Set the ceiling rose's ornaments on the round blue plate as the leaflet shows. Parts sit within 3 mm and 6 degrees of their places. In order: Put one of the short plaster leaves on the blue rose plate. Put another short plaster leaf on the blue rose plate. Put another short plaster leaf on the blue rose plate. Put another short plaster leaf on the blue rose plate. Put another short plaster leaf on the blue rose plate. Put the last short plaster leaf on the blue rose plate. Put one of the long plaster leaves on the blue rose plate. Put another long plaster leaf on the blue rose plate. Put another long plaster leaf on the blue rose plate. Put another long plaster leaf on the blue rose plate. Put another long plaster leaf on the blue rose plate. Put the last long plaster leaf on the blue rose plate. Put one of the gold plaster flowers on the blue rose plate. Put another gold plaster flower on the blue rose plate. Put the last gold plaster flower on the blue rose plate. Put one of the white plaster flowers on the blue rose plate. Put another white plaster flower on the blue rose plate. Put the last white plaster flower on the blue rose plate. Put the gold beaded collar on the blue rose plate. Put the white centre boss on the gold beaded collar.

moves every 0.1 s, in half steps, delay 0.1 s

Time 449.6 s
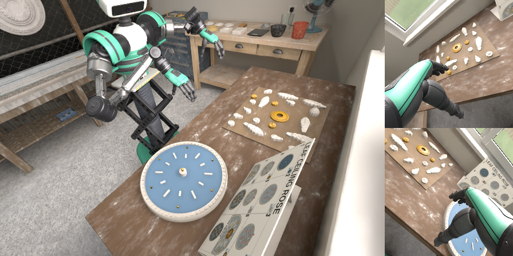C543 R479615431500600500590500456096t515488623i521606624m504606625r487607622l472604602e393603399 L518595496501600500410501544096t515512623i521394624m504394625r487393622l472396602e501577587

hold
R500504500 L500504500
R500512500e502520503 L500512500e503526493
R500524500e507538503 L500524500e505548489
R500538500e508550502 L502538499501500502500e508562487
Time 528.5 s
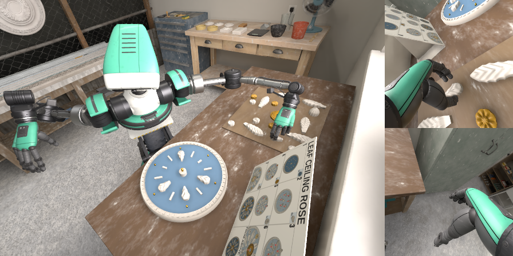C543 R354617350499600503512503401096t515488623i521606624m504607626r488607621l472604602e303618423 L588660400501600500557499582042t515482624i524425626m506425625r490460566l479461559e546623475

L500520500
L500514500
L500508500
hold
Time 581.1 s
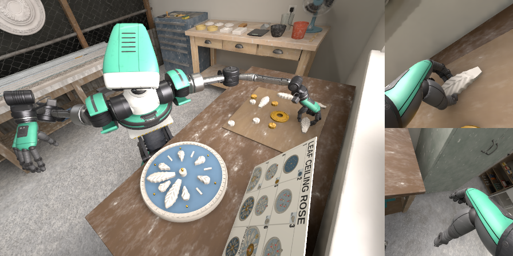C543 R354617350499600503512503401096t515488623i521606624m504607626r488607621l472604602e303618423 L636664424500600500412501548038t515479624i524425626m506426625r490460562l479460556e544622482

Lm500513496r500499497l500500498
L498496501
L500484500r500499497l500499498
L496466498
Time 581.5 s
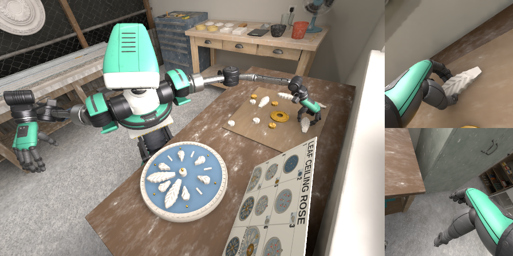C543 R354617350499600503512503401096t515488623i521606624m504607626r488607621l472604602e303618423 L636664424500600500412500548038t515480624i524426625m506427625r490459559l479460553e544621482

L483444492500506500500
L464432486500512500500r500499499l500499499
L439442478500520500500
L417462469500526500500
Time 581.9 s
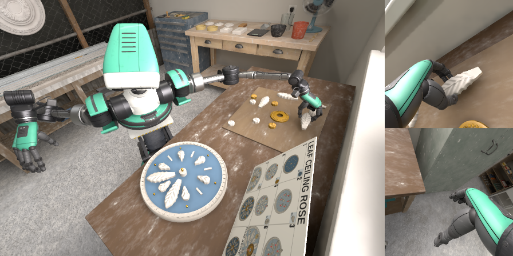C543 R354617350499600503512503401096t515488623i521606624m504607626r488607621l472604602e303618423 L632654422501600500414501552038t515480624i524426625m506427625r490459557l478459552e544620484

L405482463499532503500r499499499
L401494460499534503500
L400500459501534502500
L400500459501534502500
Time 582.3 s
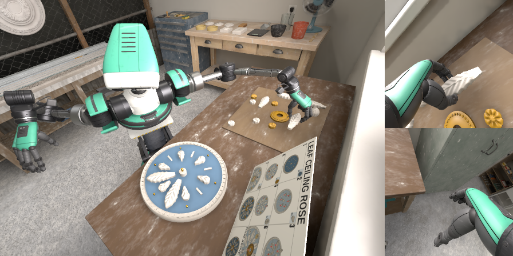C543 R354617350499600503512503401096t515488623i521606624m504607626r488607621l472604602e303618423 L613649415501600500428501569038t515479624i524426625m506427625r490458556l478458551e541619493

L399500457499534503500
L401500456499534503500
L402500455499534503500
L404500454499534503500
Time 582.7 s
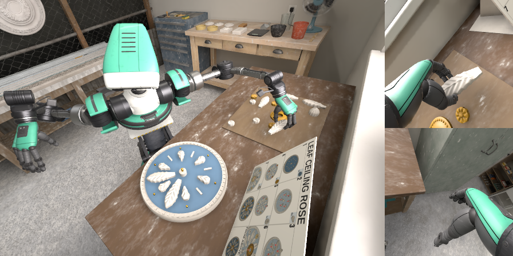C543 R354617350499600503512503401096t515488623i521606624m504607626r488607621l472604602e303618423 L589649404501600500450500586038t515480624i524426625m506427625r490457556l478458551e539618498

L403500452499536503500
L403500449499536503500
L404500447500536500500
L405500445500536500500
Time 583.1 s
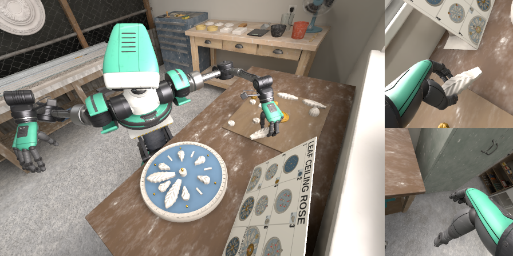C543 R354617350499600503512503401096t515488623i521606624m504607626r488607621l472604602e303618423 L569649394501600500474500596038t515480624i524426625m506427625r490457556l478458551e540619495

L409500443499536503500
L410500442499536503500
L412500441500536500500e520498448
L413498438500536500500
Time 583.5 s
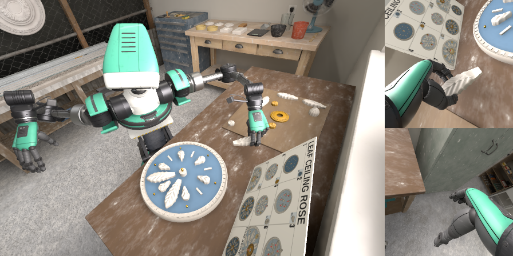C543 R354617350499600503512503401096t515488623i521606624m504607626r488607621l472604602e303618423 L551649383501600500497500600038t515480624i524426625m506427625r490457556l478458551e543620488

L414496437498536501500
L414500437499536503500
L417500433498536501500
L420500431500538500500
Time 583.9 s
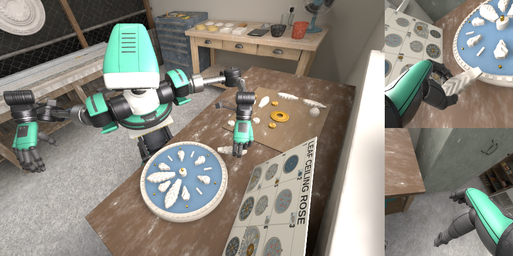C543 R354617350499600503512503401096t515488623i521606624m504607626r488607621l472604602e303618423 L533649369501600500524500597038t515480624i524426625m506427625r490457556l478458551e546620473

L421500430500538500500
L421498430498536501500e490498406
L423498429498536501500e482496406
L425498428498536501500e475498401
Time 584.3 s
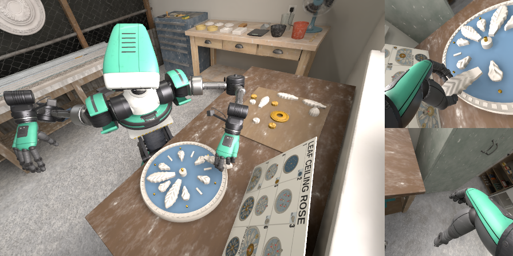C543 R354617350499600503512503401096t515488623i521606624m504607626r488607621l472604602e303618423 L516649354501600500550499587038t515480624i524426625m506427625r490457556l478458551e546620453

L425502428500536500500e465502398
L429506430500536500500e458504405
L442512443498530501500e461504425
L458520459497520499500
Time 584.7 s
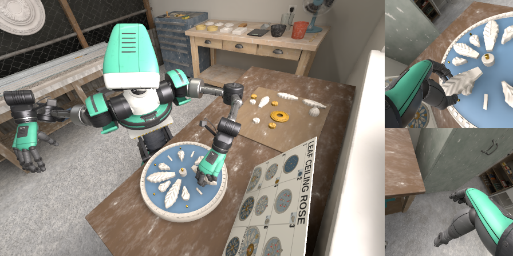C543 R354617350499600503512503401096t515488623i521606624m504607626r488607621l472604602e303618423 L500650338501600501572499570038t515480624i524426625m506427625r490457556l478458551e538620431

L473524475497512499500
L487522487498506501500
L497514495
L500504500
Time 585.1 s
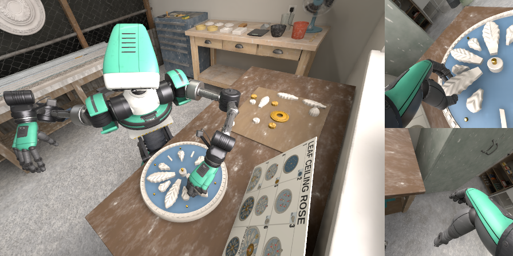C543 R354617350499600503512503401096t515488623i521606624m504607626r488607621l472604602e303618423 L494655331501600500579500561038t515480624i524426625m506427625r490457556l478458551e533623423

hold
hold
L500510500500504500500
L500522500500506500500
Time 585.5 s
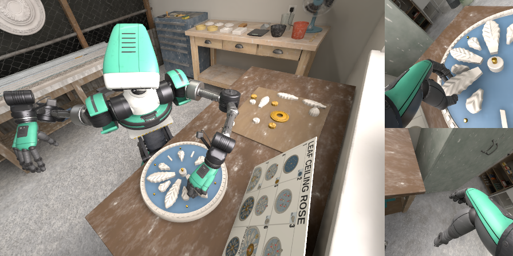C543 R354617350499600503512503401096t515488623i521606624m504607626r488607621l472604602e303618423 L494655331501600500579500562038t515480624i524426625m506427625r490457556l478458551e534623423

L500522500
L500518500
L498512501
L498508501
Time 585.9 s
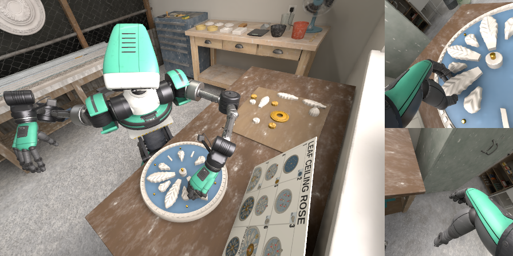C543 R354617350499600503512503401096t515488623i521606624m504607626r488607621l472604602e303618423 L494660331501600500580500559038t515480624i524426625m506427625r490457556l478458551e533625423

L500504500
hold
hold
hold
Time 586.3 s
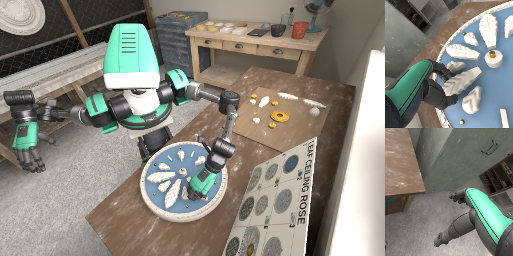C543 R354617350499600503512503401096t515488623i521606624m504607626r488607621l472604602e303618423 L493661331501600500580500560038t515480624i524426625m506427625r490457556l478458551e533626423

L501500502t501485497i499508499m500506499
Lt501500500i500501500m500501500
Lt500501500i500499500m500499500
L501500502t500501500i500499500m500499500
Lt500501500i500498500m500498500
Lt500502500i500498500m500498500
Lt500502500i500498500m500498500
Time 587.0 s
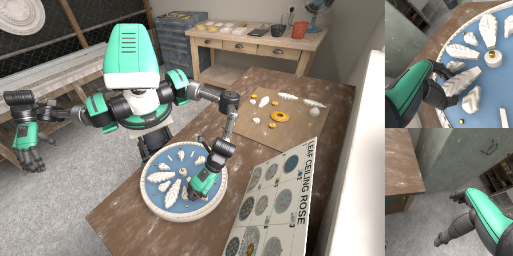C543 R354617350499600503512503401096t515488623i521606624m504607626r488607621l472604602e303618423 L494661331501600500580500560044t515482625i524422626m506424625r490457556l478458551e533626424

L500496500
L500486500t500501500i500501500r500500503l501502502
L500470500t500503500i500499500m500498500r500501504l500501502
L501454502t500503500i500498500m500497500r500502507l501502505
L503444505r500500504l500500504
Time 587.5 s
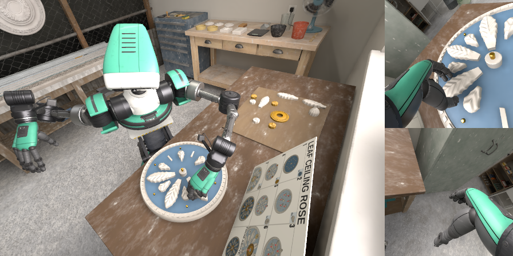C543 R354617350499600503512503401096t515488623i521606624m504607626r488607621l472604602e303618423 L494658331501600500580500560047t515484625i524422626m506422625r490458558l478460553e533625423

L509450510r500500504l500500502e504474507
L517464515l500500502
L519482518500498500500r500500502
L517494518r500500502
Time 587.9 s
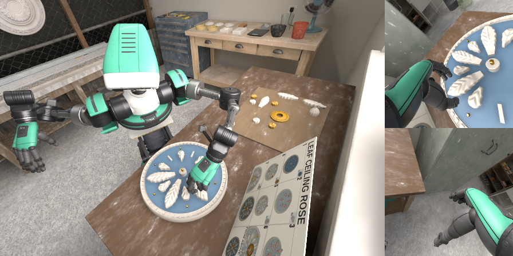C543 R354617350499600503512503401096t515488623i521606624m504607626r488607621l472604602e303618423 L496648334501600499580500560052t515486625i524420626m506420625r490459564l478460557e534620424

L509498510l501500501
Lr500501501l501500501
L500500500
Ll500501501
hold
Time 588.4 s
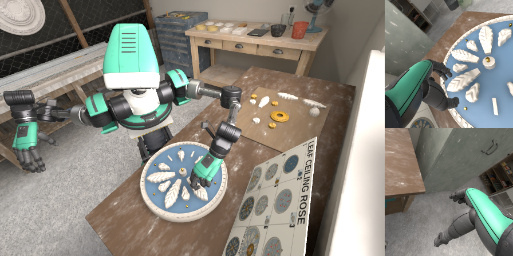C543 R354617350499600503512503401096t515488623i521606624m504607626r488607621l472604602e303618423 L498648336501600499580500560052t515487625i524420626m506420625r490460566l479460559e536620427

hold
B499502500
B495508500
B489516500
B483524499
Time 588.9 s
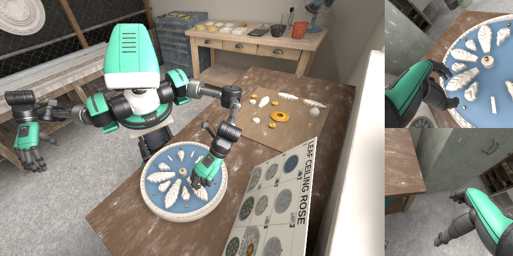C543 R355618353500600503512503401096t515488623i521606624m504607626r488607621l472604602e305618426 L500648339501600500580499560052t515486625i524420626m506420625r490460566l478461559e538620430

B478531499
B473537500
B470541500
B469544499
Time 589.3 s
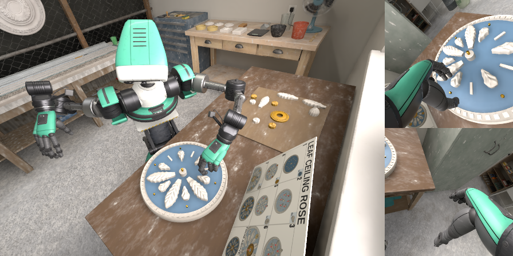C543 R363618368499600503512503401096t515488623i521606624m504607626r488607621l472604602e310618438 L507648353501600500580500560052t515486625i524420626m506420625r490460566l478461559e544620442

B469545499
B469544500
B470542500
B473538500
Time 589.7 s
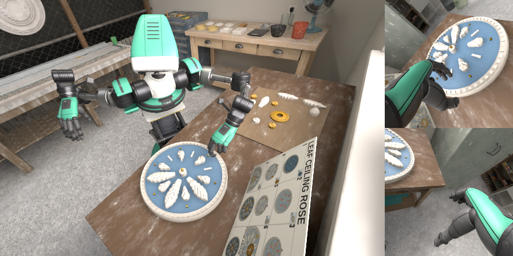C543 R373617389499600503512503401096t515488623i521606624m504607626r488607621l472604602e321618459 L518648374501600499580500560052t515487625i524420626m506420625r490460566l478461559e554620462

B477532499
B481526500
B487518500
B494509500
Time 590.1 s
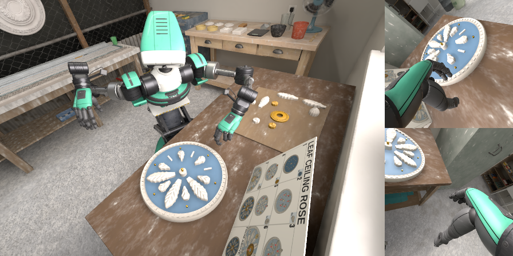C543 R381617404499600502512502401096t515488623i521606624m504607626r488607621l472604602e329618475 L525648389501600499580500560052t515487625i524420626m506420625r490460566l478461559e562620478

hold
hold
hold
hold
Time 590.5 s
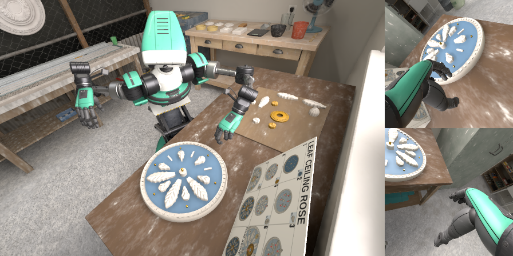C543 R381618404499600503512503401096t515488623i521606624m504607626r488607621l472604602e330618477 L525648389501600500580500560052t515487625i524420626m506420625r490460566l478461559e563620480

hold
hold
hold
L511504509
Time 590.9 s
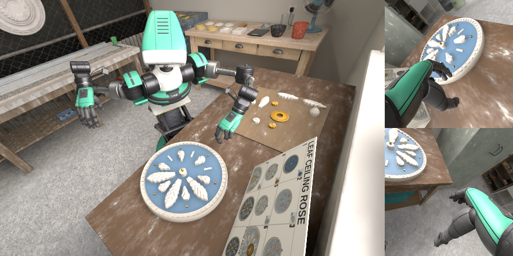C543 R381617404499600503512503401096t515488623i521606624m504607626r488607621l472604602e330618477 L525648389501600500580500560052t515487625i524420626m506420625r490460566l478461559e563620480

L526506524500498500500
L545506542500496500500
L560504556500494500500
L571504566500494500500
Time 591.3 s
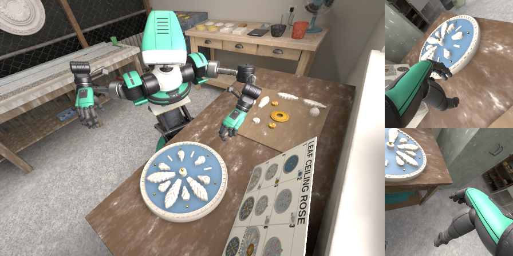C543 R381617404499600503512503401096t515488623i521606624m504607626r488607621l472604602e330618477 L534649398501600499578500562052t515487625i524420626m506420625r490460566l478461559e568622490

L577500571500494500500e529500582
L578500573501492502500e523496581
L578498573503492501500e518498580
L578500573502494499500e513500576
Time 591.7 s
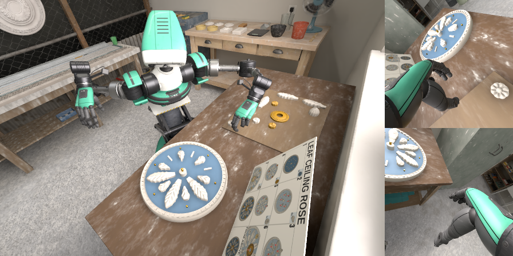C543 R381617405499600503512503401096t515488623i521606624m504607626r488607621l472604602e330618477 L550649413500600499575500566052t515487625i524420626m506420625r490460566l478461559e573622507

L580498572502494499500e508500572
L579498570501494502500e503498568
L578498573501492502500
L578500573502492499500
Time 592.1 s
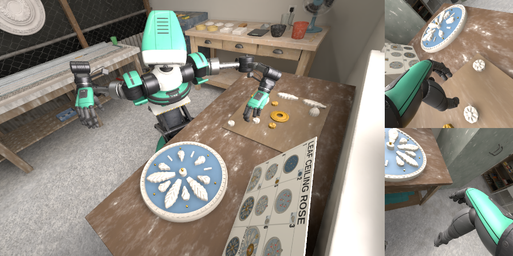C543 R381617404499600503512503401096t515488623i521606624m504607626r488607621l472604602e330618477 L565649427500600499572501569052t515487625i524420626m506420625r490460566l478461559e574622519

L577500571502494499500
L579500570502494499500
L580500572502492499500
L578498573500492500500
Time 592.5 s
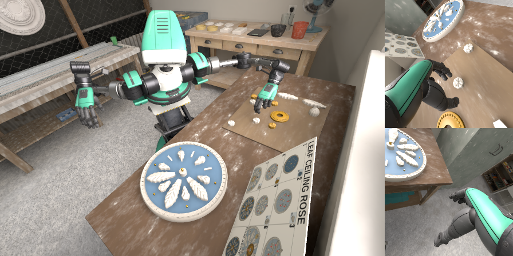C543 R381617404499600503512503401096t515488623i521606624m504607626r488607621l472604602e330618477 L584649444501600499567500574052t515487625i524420626m506420625r490460566l478461559e572621534

L578500573500494500500
L578498573503494501500
L577500571503494501500
L577500571502492499500
